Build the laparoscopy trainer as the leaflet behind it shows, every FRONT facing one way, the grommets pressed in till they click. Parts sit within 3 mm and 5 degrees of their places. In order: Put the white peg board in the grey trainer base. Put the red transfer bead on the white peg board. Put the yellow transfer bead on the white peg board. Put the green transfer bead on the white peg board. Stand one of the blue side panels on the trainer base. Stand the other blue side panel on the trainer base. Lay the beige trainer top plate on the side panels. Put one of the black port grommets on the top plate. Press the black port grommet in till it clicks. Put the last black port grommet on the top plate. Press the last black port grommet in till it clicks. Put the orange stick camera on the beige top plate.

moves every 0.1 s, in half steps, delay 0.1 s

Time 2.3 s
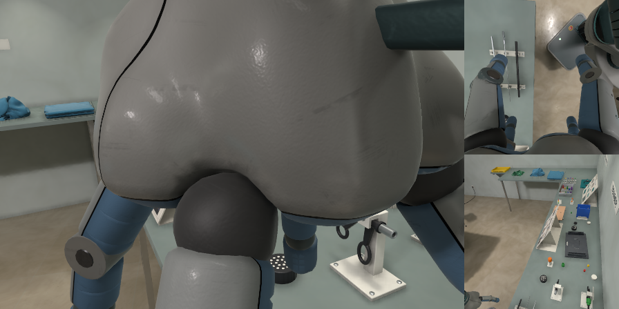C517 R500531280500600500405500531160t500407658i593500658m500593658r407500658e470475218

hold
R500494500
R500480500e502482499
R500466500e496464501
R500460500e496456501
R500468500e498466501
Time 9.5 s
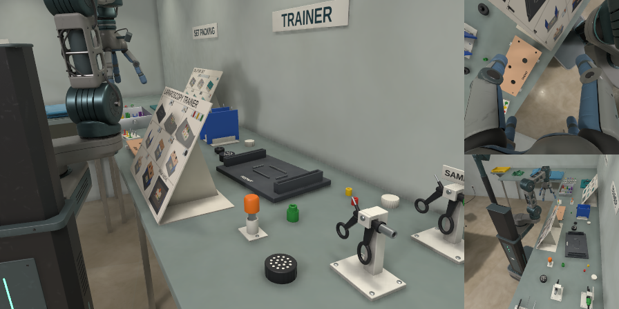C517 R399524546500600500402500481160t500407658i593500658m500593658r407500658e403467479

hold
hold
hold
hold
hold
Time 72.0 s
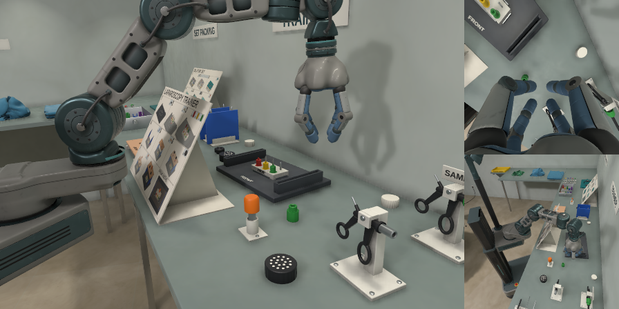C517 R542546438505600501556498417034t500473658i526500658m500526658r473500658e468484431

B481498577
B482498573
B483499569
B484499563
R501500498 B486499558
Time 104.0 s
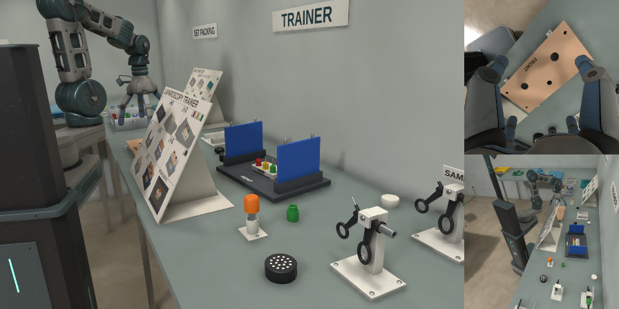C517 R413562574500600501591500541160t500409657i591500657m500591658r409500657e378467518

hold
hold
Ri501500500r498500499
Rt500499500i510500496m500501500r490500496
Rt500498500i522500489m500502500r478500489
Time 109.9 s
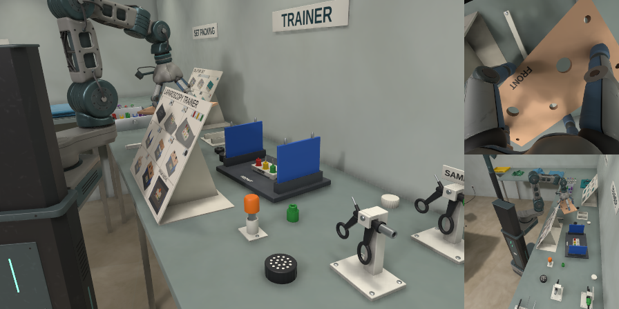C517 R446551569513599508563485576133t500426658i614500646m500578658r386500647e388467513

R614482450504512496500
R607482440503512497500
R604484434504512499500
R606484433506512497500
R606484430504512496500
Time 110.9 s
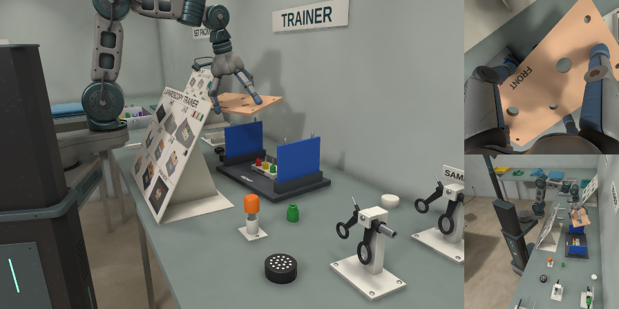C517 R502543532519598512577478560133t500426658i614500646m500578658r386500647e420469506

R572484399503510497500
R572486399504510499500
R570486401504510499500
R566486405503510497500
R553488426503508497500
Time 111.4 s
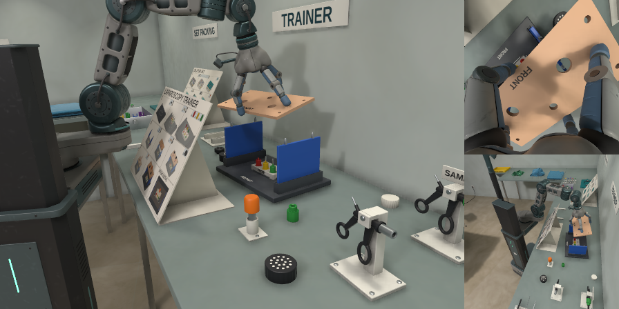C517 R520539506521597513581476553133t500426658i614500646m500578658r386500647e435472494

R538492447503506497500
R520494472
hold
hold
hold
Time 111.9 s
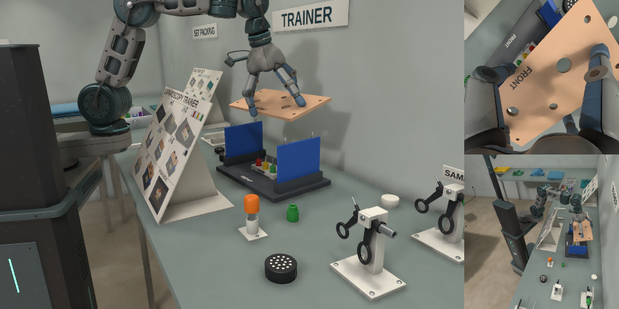C517 R525538498522597513582474550133t500426658i614500646m500578658r386500647e439474489

hold
R496504499497500506500
R493510496493500510500
R489518494492500514500
R487520493489500517500
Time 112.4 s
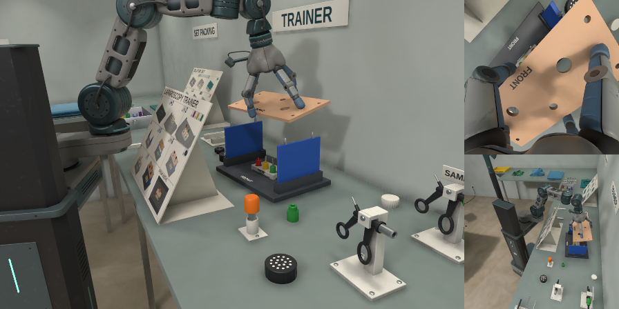C517 R524541498516598510584481551133t500426658i614500646m500578658r386500647e442475490

R487522490489500517500
R487522490489502517500
R487524493490502516500
R490526496492500511500
R494530497493500507500
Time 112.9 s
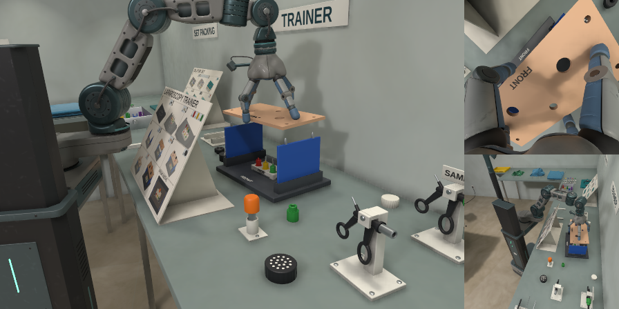C517 R520548495502600501586497552133t500426658i614500646m500578658r386500647e447479494

R496530499497500503500
R497518500
hold
hold
hold
R500498500
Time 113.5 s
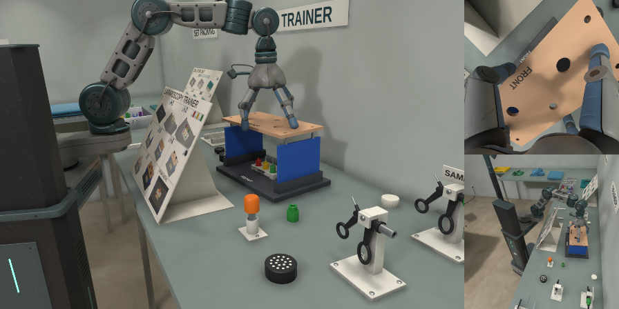C517 R520552495501600500586499552133t500426658i614500646m500578658r386500647e447479495

R500502500
R501506499
R500508497
R499508499
R499506499
R499506501
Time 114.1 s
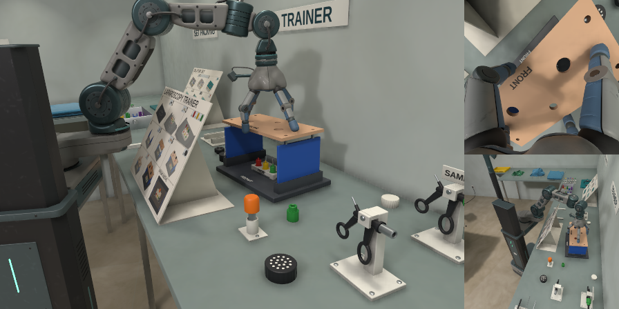C517 R520554495501600500586499552133t500426658i614500646m500578658r386500647e448480495

R500508500
R500510500
R500508500
R499506501
R499504501
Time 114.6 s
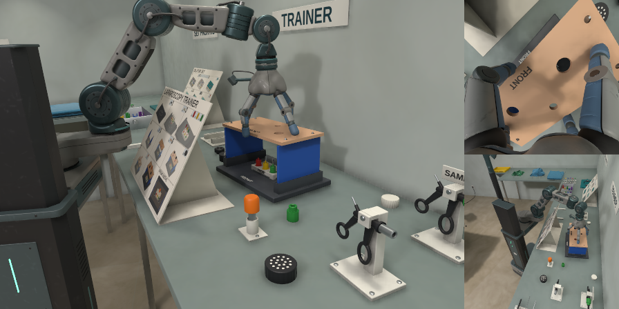C517 R520557495501600500586499552133t500426658i614500646m500578658r386500647e448480495

hold
hold
hold
R500500500t500514501i496500503m500477502r504500502
Rt500501500i501500500m500501500r501500500
Rt500498500m500502500r500500501
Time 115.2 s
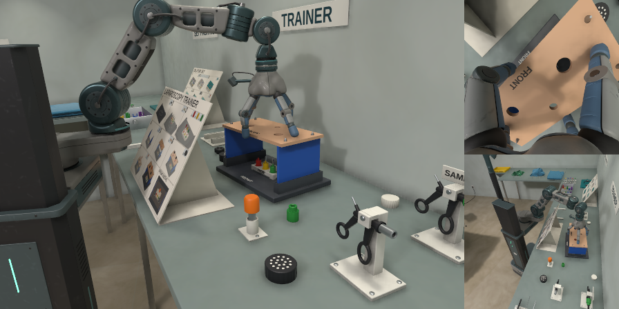C517 R520557495501600500586499552134t500425657i615500646m500578658r386500647e448480495

Rt500496500m500504500r501500501
Rt500490500m500506500r499500499
Rt500490500i505500496m500507500r493500494
Rt500495500m500502500r491500492
Ri505500496r491500493
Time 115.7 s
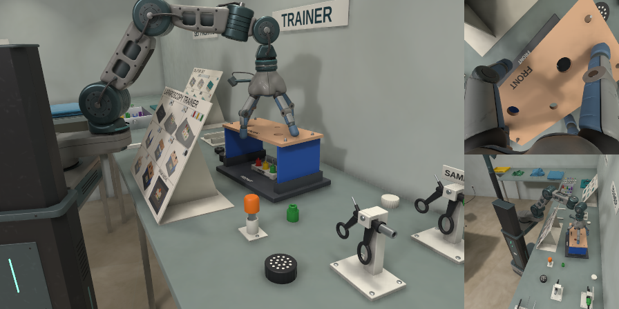C517 R520557495501600500586499552153t500414657i617500644m500587658r383500644e448480495

Ri506500495r495500496
hold
hold
R499480499
R499462499
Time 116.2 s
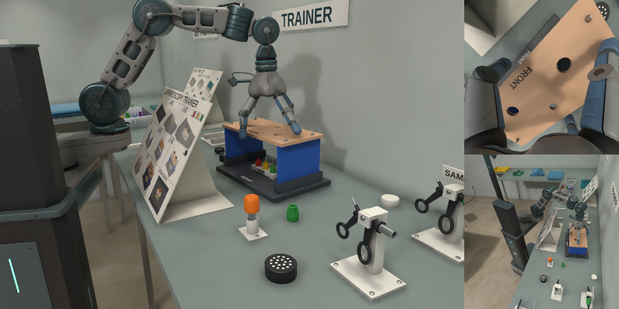C517 R520557495501600500586499552151t500415658i624500638m500585658r376500638e448480495

R500456500
R500462500
R500478500
hold
hold
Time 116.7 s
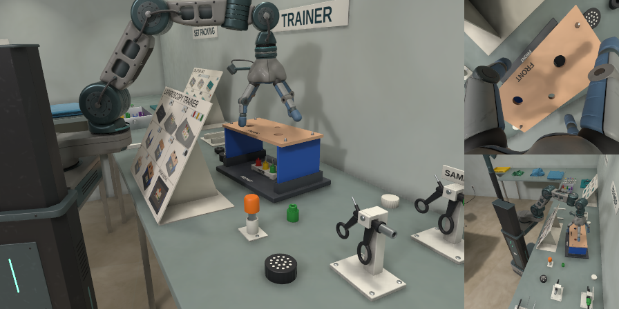C517 R520548495501600500586499552151t500415658i624500638m500585658r376500638e447479495

R500500500
hold
Ri499500501r501500501
Rt500498500i492500507m500502500r508500507
Rt500494500i481500514m500506500r519500514
Rt500493500i474500517m500507500r526500517
Rt500494500i477500513m500506499r523500513
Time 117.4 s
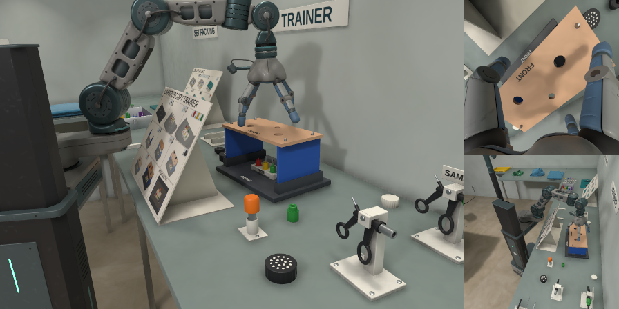C517 R520548495501600500586499552160t500409657i608500650m500590658r392500650e447479494

Ri485500507
hold
Rm500501500
hold
R492496511500496500500t500512500i488500500m500487500r513500500
R479490530500492500500i488500500m500487500
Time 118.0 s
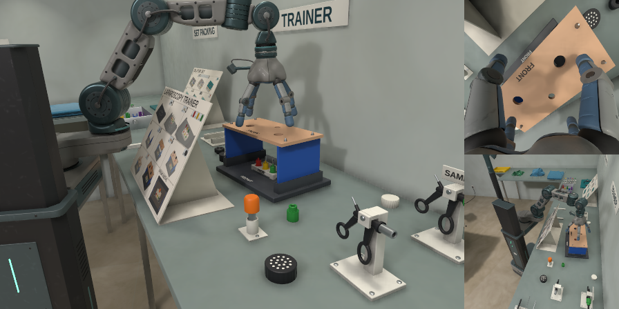C517 R520548495501600500586499552160t500407658i593500657m500593657r406500657e447479495

R462484555500484500500t500511500i489500500m500489500r511500500
R448478578499478501500t500511499i489500499m500489499r511500499
R440474592500474503500t500511500i489500500m500489500r511500500
R437472598500474503500t500511500i489500500m500489500r511500500e451478533
R434478598501472501500t500512500i488500500m500488500r512500500
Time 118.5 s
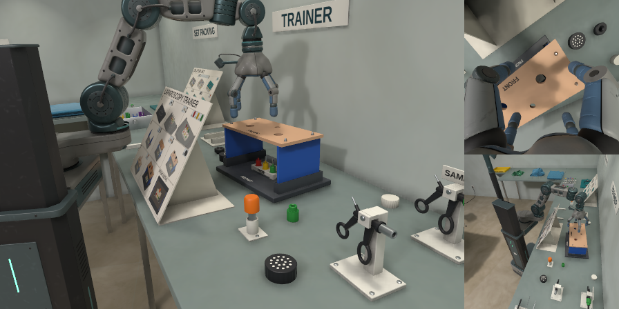C517 R508543513500600500575500566127t500427658i574500658m500573657r426500658e435473503

R435490599500472500500t500511500i489500500m500488500r512500500
R438514599499472501500t500511500i489500500m500488500r511500500
R445540595500472503500t500512500i488500500m500488500r512500500
R451560589501474501500t500512500i488500500m500488500r512500500
R454568586500474500500t500512500i488500500m500488500r512500500
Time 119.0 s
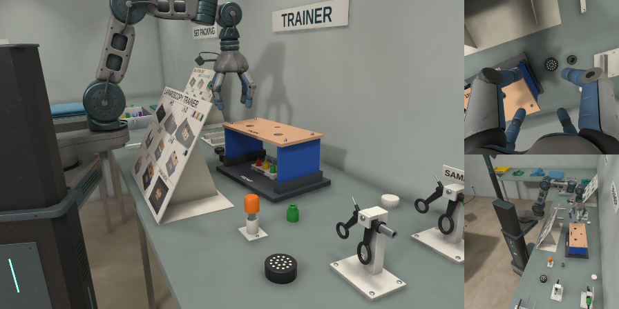C517 R493547538500600500557500582091t500445658i557500658m500556658r443500658e426471513

R452570585500474500500t500512500i488500500m500488500r512500500
R455568582500476500500t500512500i488500500m500488500r512500500
R462558569503480500500t500506500i487500500m500488500r513500500
R471544555501484499500t500506500i494500500m500494500r506500500
R482528533500490500500i494500500m500495500r506500500
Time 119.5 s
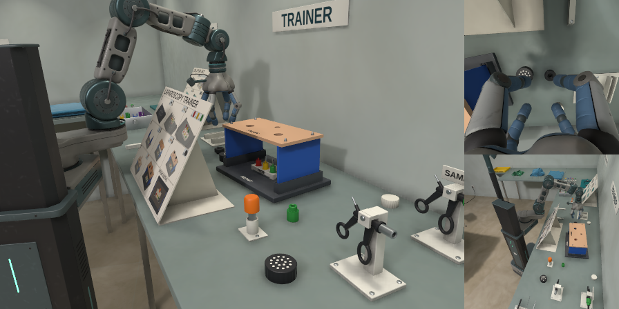C517 R483562557500600500540500592060t500461658i541500658m500540658r459500658e425473522

R492512514t500507498i491500497m500491497r509500497
Rt500501499i498500499m500498499r502500499
Rt500499500m500501500
Ri502500501m500503501r497500501
R501504499i501500501r499500501
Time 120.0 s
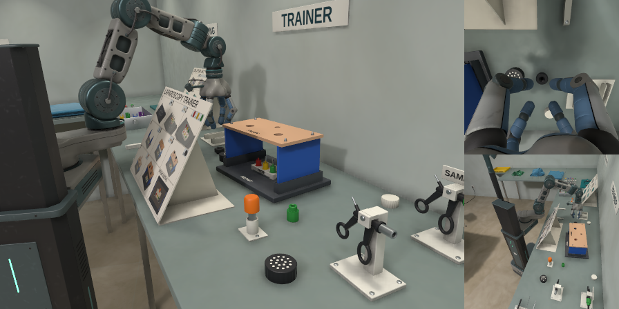C517 R481566561500600500536501593050t500465657i535500657m500535657r465500657e425473524

R503524500
R501550501
R501570504501500499500
R501578501
R500568500
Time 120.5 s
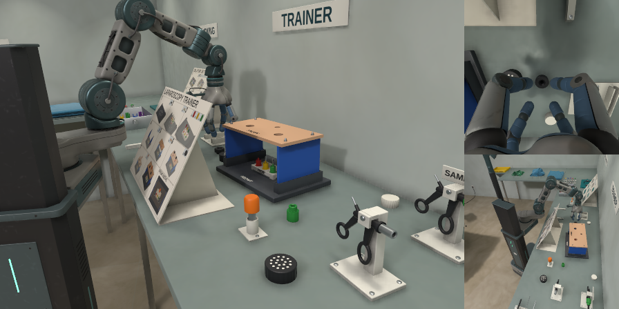C517 R481577562500600500536500593052t500464657i536500657m500536657r465500657e430477528

R500556500
R499542501
R500532500
R500518500
hold
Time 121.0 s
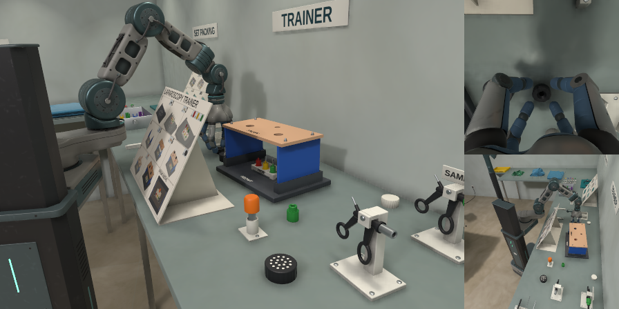C517 R481590562500600500536500593052t500464657i536500657m500536657r465500657e434480530

hold
hold
Rt500505500i495500500m500496500r505500500
hold
Ri495500500m500496500r505500500
Rt500505500i495500500m500496500r505500500
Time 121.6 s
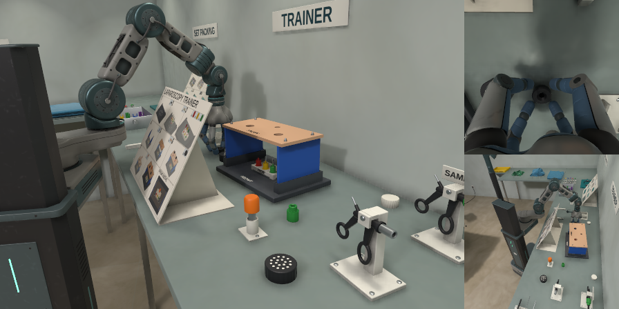C517 R481590562500600500536500593044t500469657i532500657m500532657r468500657e434480530

Ri495500500m500496500r505500500
Rt500505500i495500500m500496500r505500500
Rt500505500i495500500m500496500r505500500
Rt500499500i500500499m500496500r500500499
Rt500503499i495500498m500497499r505500498
Rt500509496i486500494m500488495r514500494
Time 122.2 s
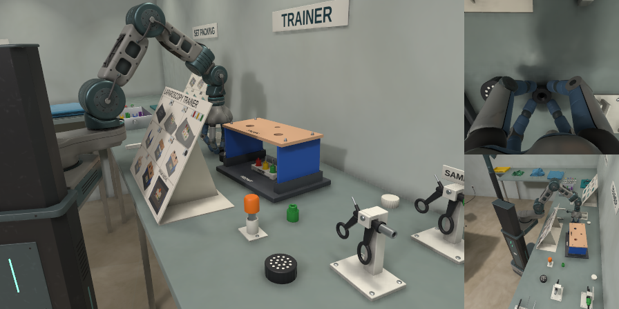C517 R481590562500600500536500593035t500473658i528500658m500527658r473500658e434480530

Rt500515493i477500489m500480490r523500489
Rt500516493i475500488m500477489r525500488
Rt500515493
Rm500478489
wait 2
R500474500
R500444500
R500410500
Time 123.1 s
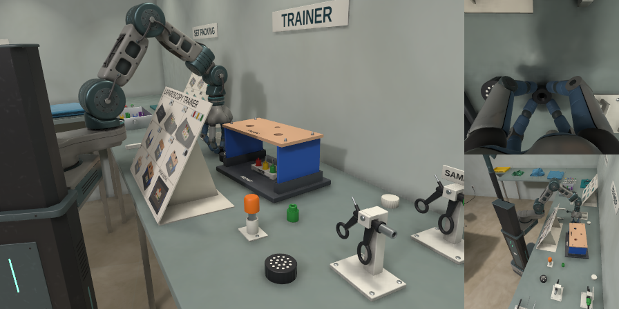C517 R481587562500600500536500593031t500475657i525500657m500526657r475500657e431478529

R500388500
R500376500
R500374500
R501374499499502501500
R507380490499504501500
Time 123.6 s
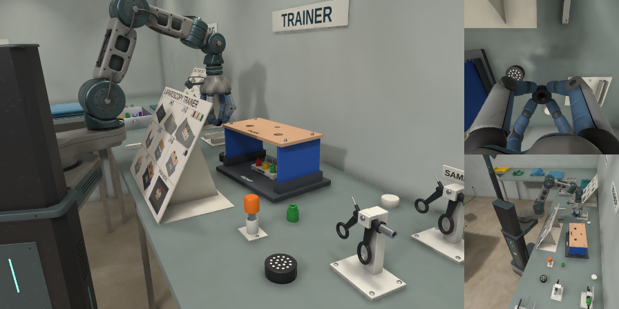C517 R481557562501600500536499593031t500475657i525500657m500526657r475500657e422472523

R530406462500510503500
R553436432500518503500
R573468409499522501500
R579490403500524500500
R580500402501526499500
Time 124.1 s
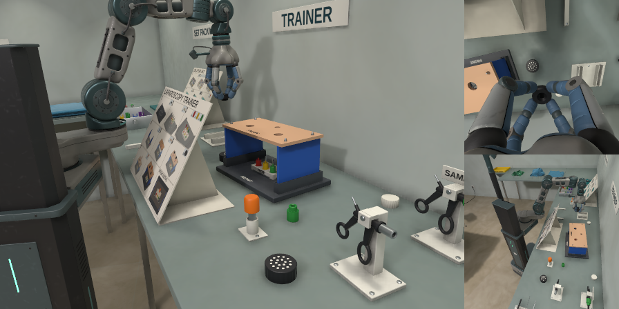C517 R491539550500600500546500589031t500475657i525500657m500526657r475500657e426472517

R580502399500526497500
R573500395501526496500
R563500394501524496500
R556500387501524496500
R549500385499524496500
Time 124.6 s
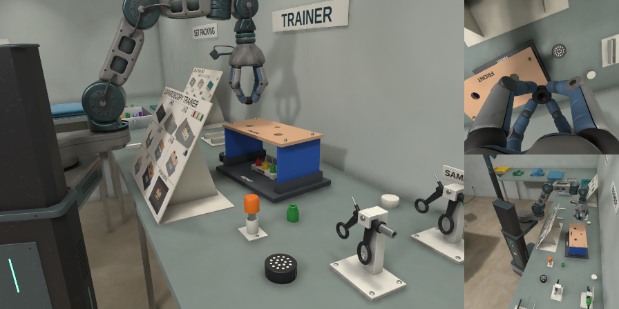C517 R511539520502600501566498575031t500475657i525500657m500526657r475500657e440476504

R543500382499524496500
R540498382500524494500
R540500382500524494500
R538500391500522494500
R529500414500518494500
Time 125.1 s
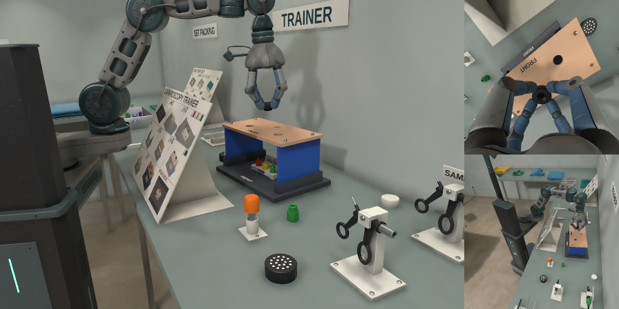C517 R522539489506600500581495559031t500475657i525500657m500526657r475500657e447478491

R521500439499512496500
R511500469500506497500
hold
hold
hold
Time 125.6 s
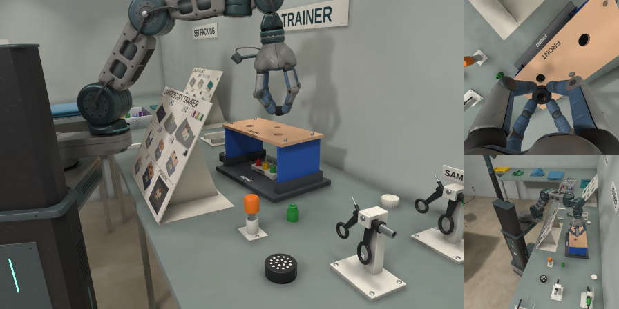C517 R526539478508600500585493553031t500475657i525500657m500526657r475500657e449480486

hold
hold
R499514499499500504500
R499528499499502507500e514510497
R499542499500502511500e521514493
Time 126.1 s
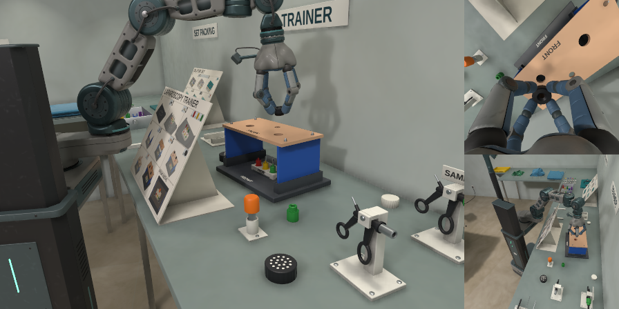C517 R525541478507600499585495552031t500475657i525500657m500526657r475500657e450481486

R499544496500502511500
R499540499500500508500
R499532504
R497518500
hold
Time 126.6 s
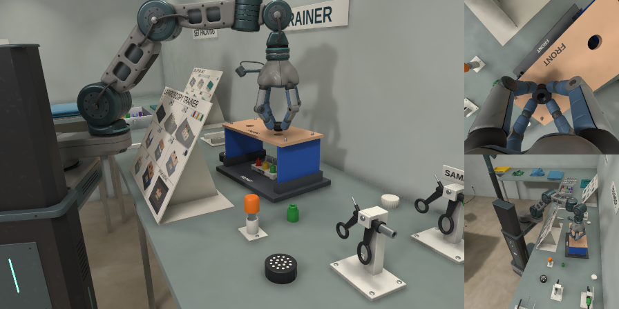C517 R525551478500600499585501552031t500475657i525500657m500526657r475500657e453483486

hold
hold
R501502501
R501506501
R501508501503502500500
R500510500
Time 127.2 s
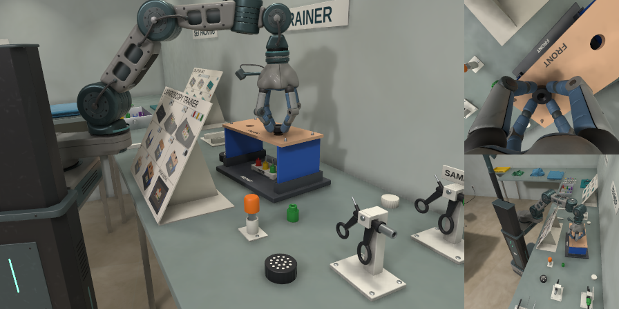C517 R525552478500600500585500552031t500475657i525500657m500526657r475500657e453483486

R499508499500500500500
hold
hold
hold
R500500500t500511496i482499492m500483492r518499492
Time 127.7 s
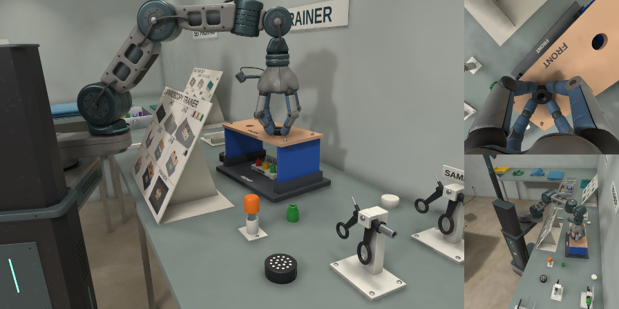C517 R525553478500600500586500552031t500475657i525500657m500526657r475500657e453483486

Rt500504499i494500498m500494498r506500498
Rt500499500i501500500m500501500r499500500
Rt500497500i503500500m500503500r497500500
Rt500496500i504500500m500504500r497500500
hold
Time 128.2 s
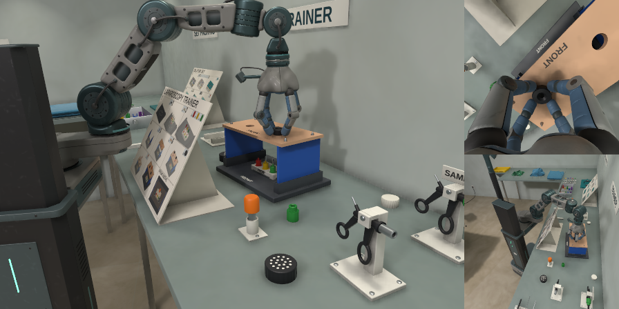C517 R525553478500600500586500552038t500472657i529500657m500529657r472500657e453483486

Rm500501500r498500500
Rt500499500r498500500
R500496500t500505500i495500500m500496500r505500500
R500482500t500505500r505500500
R500470500i495500500m500496500r505500500
R500476500t500502499i496500498m500497499r504500498
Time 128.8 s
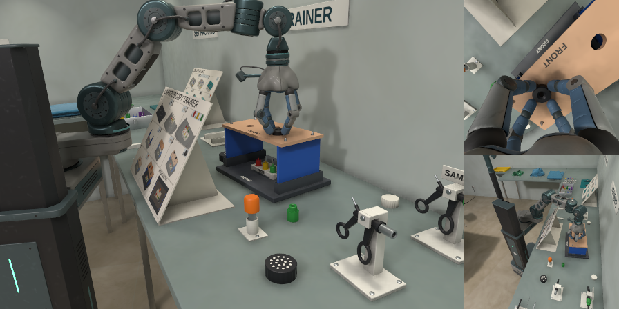C517 R525551478500600500586500552034t500474657i527500658m500527657r474500658e453483486

R500490500t500508496i487500494m500488495r513500494
Rt500502499i496500498m500497499r504500498
Rt500505498i491500497m500492497r509500497
Rt500505503i497500504m500496503r503500504
Rt500507502i496500503m500494503r504500503
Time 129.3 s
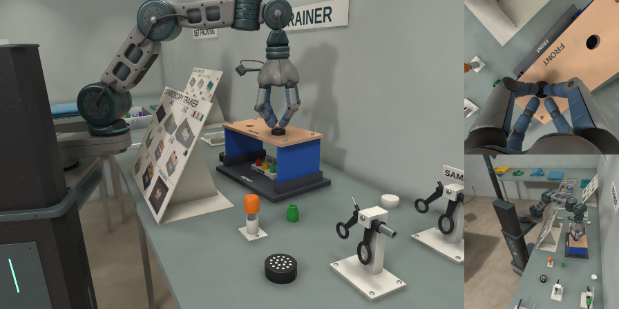C517 R525549478500600500586500551020t500480655i517500654m500519654r484500654e453483485

R500500500t500499501i501500501m500500501r499500501
Rt500508496i487500494m500487494r513500494
Rt500502499i498500499m500497499r503500499
Rt500508497i490500496m500490496r510500496
Rt500506498i492500496m500491496r508500496
